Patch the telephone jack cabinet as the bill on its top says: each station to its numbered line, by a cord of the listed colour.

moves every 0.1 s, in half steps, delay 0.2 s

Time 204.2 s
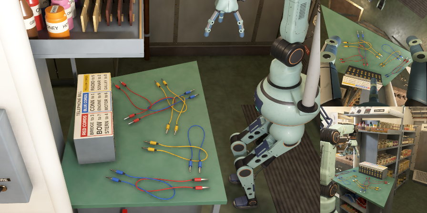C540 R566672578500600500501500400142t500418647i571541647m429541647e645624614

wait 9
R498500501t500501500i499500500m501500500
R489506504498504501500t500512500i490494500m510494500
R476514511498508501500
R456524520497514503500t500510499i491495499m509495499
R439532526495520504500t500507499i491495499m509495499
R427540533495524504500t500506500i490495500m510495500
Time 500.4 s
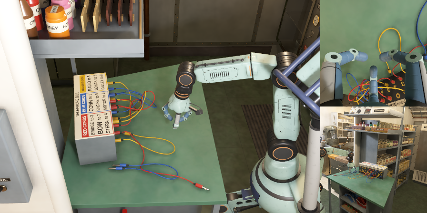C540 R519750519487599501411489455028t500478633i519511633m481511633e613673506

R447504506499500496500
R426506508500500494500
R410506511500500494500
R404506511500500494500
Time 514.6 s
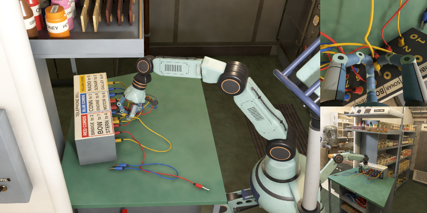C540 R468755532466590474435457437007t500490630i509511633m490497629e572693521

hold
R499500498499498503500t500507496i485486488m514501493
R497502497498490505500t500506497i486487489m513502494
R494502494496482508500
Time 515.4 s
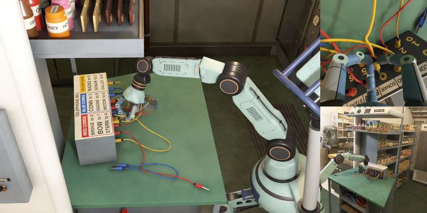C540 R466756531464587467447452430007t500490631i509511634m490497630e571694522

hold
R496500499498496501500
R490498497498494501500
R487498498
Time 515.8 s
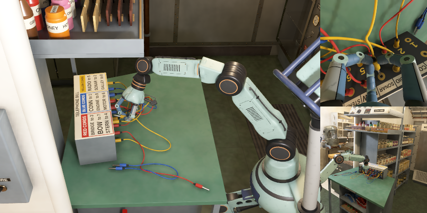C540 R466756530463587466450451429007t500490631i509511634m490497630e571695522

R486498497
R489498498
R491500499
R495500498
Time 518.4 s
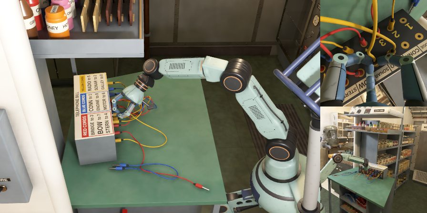C540 R458751529439566456466428439007t500490630i507511634m491496630e575692523

R479500495498500505500
hold
R480502497
hold
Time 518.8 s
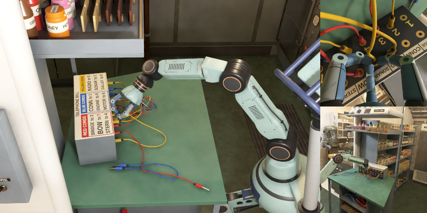C540 R457751529437564455467426441007t500490630i508511633m491495629e574692523

hold
R489502498t500510495i483486485m513498491
R496502499t500504499i492492492m506502497
R497502499t500496502i502498498m497507502
R497502499t500494503i506500499m492509503
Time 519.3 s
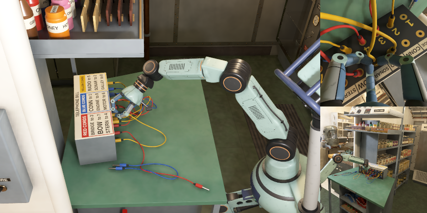C540 R457751529437563455468426441007t500489630i507511633m491495629e574692523

R504502501t500493503i506499499m492511504
R513500502t500495502i505498499m492512504
R518492502503500497500t500496501i504497499m493511504
R522486503504502494500i502497500m497510503
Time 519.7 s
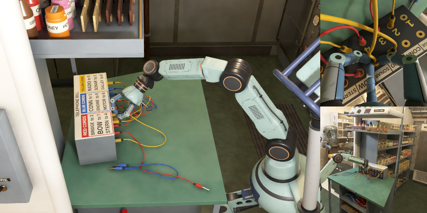C540 R457751529437563455468426441015t500484632i512512633m487499630e575691523

R522476503511508490500t500501500i500499501m502507501
R521468505517512483500m504500500
R518460504520514480500m504497499
R514460503522516477500
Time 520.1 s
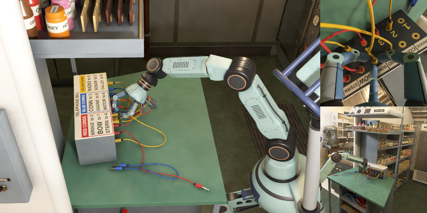C540 R462748530438568460463430439023t500481633i516508632m482512634e579688521

R512460504522518477500m501498499
R512462504520518478500
R511468502515514482500
R507478502510510486500
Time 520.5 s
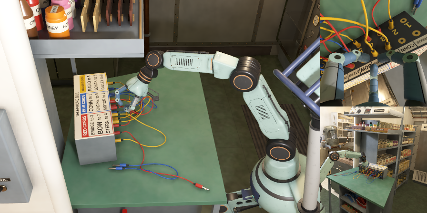C540 R466740531446582479446447435019t500483633i515509633m485509633e582686517

R503490501505506492500
R501498502
hold
hold
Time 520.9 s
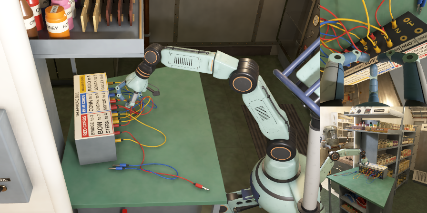C540 R467735532454588490435459436018t500483633i515509633m485509633e580686516

R504506488501500497500t500495500i504502500m496503500
R512512474502502493500
R525518453502502489500m496502500
R535526437503502484500
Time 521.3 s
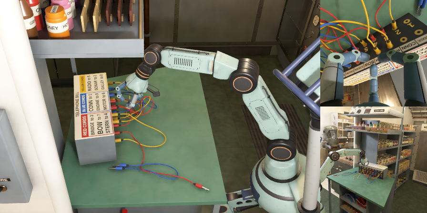C540 R468736531455589491435460436023t500480633i516510633m484510633e581686515

R541532424503504480500
R543536419503504478500
R545536418503504478500
R545536418504504475500
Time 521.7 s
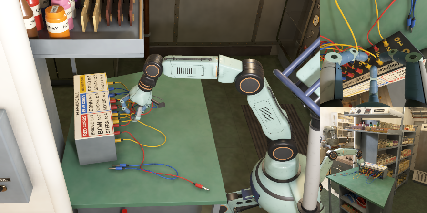C540 R477742516467594494428471437028t500478633i519511633m481511633e584684511

R544536416504504475500
R542536417503504478500
R542534421501504478500
R536530430501504480500
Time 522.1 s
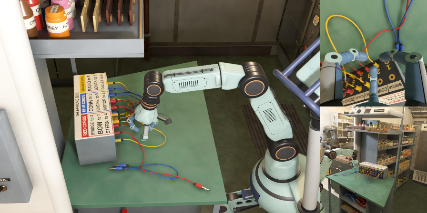C540 R487750498483599498423485438028t500478633i519511633m481511633e585683505

R526522448501502485500
R518514468498500490500
R508506487
R503502497499500498500
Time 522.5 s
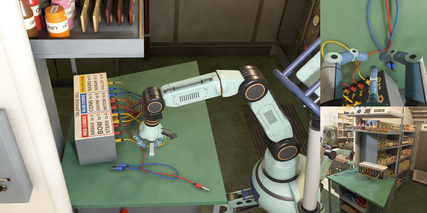C540 R495756485495600500420496440028t500478633i519511633m481511633e583684501

R500500500
hold
R500502500t500504500i497498500m503498500
R502510499500502500500t500505497i494497496m506497497
R503522497t500503500i498499500m503498500
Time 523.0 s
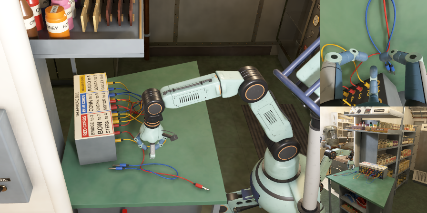C540 R495757484497600499420497440028t500478633i519511633m481511633e583685501

R503540497503502501500t500505497i493496496m507496496
R503556497503502501500t500498501i501500501m499501501
R504560499t500499501i502501501
R502556499m497502502
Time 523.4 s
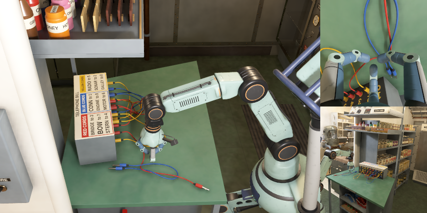C540 R496763483496600501419497441015t500484631i513508631m487508630e583685500

R500544500
R498530501
R500518500
R500510500
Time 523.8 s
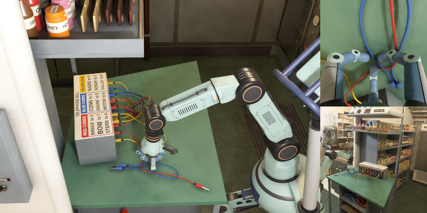C540 R496774483496600501419497442021t500481633i516509632m484509632e581686500

hold
hold
R500504500t500505500i496498500m504498500
R500506500
hold
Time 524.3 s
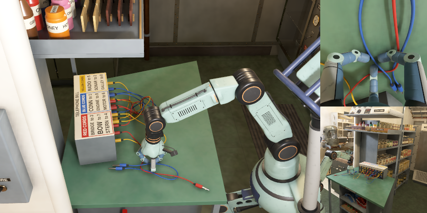C540 R496776483496600501419497442021t500482632i516509632m484509632e580687500

Rt500503501i497498501m504497500
Rt500503501i497498501
Rt500503501i497498501m504498500
Rt500503501i496498501m504498501
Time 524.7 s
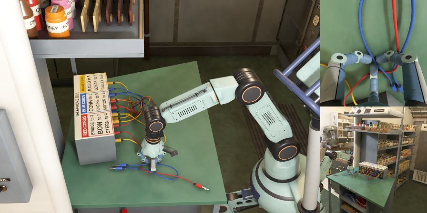C540 R496776483496600501419497441011t500487632i512507632m488507632e580687500

Rt500504500m504498500
Rt500504500i496497500m504497500
R500504500t500505500i495497500m505497500
R503492501t500501499i499499499m502499499
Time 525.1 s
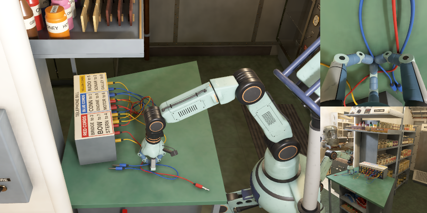C540 R496776483496600501419497442005t500491633i509506633m491505633e580686500

R505474502499500498500t500505496i493496495m507496494
R515446507499502498500t500509493i488493490m512493490
R526424514500506500500t500512492i485491488m515491488
R541420519498516501500
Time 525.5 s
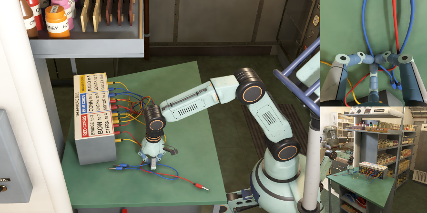C540 R497773484497600500419498441003t500491633i509505634m492505634e581686500

R551426524497526499500
R558436526499538498500i487492489
R559452528502548499500
R556472533502556499500
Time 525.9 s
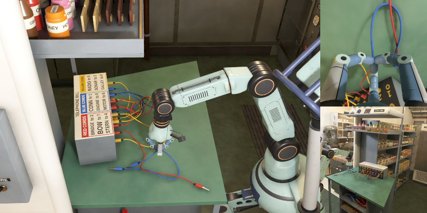C540 R505756488496600500413497452000t500493633i507505633m493505633e592679503

R553486536499562498500
R550496537499562498500
R549500535502562499500
R549508531502564499500
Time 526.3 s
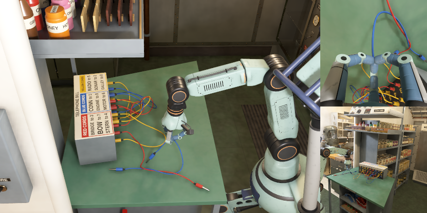C540 R518749495497600501400497491000t500493633i507505633m493505633e605675506

R549516525500564500500
R547528517500564500500
R546538509501562497500
R543544501501562497500
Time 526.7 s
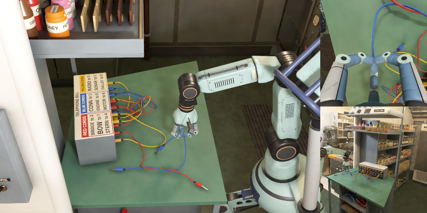C540 R528751502497600502408497538000t500493633i507505633m494505633e616672507

R538548495500564500500
R532552482500564500500
R524556472500562500500
R517552470500550500500
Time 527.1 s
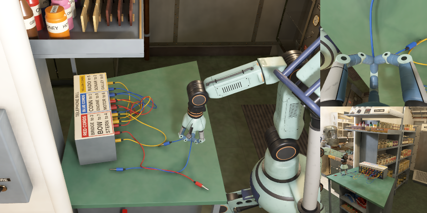C540 R538760503500600503436497577000t500493633i507505633m494505633e621671507

R512546474500536500500
R507534485500522500500
R502522493
R499510498
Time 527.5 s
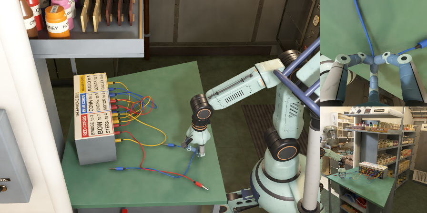C540 R542772497501600504469497595000t500493633i507505633m494505633e619672508

hold
hold
R505498496500504500500
R511498490500506500500
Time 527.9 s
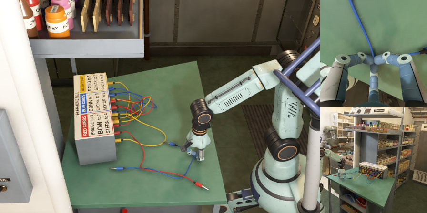C540 R542775496501600503473497596000t500493633i507505633m494505633e618672507

R519500482500510500500
R523500477500512500500
R522500479500510500500
R516500486499508498500
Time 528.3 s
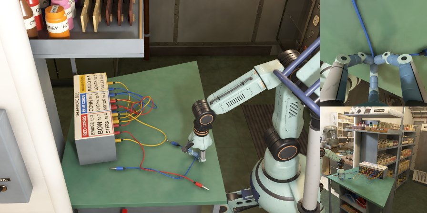C540 R545775494501600503477497597000t500493633i507505633m494505633e620672508

R508502493
hold
hold
hold
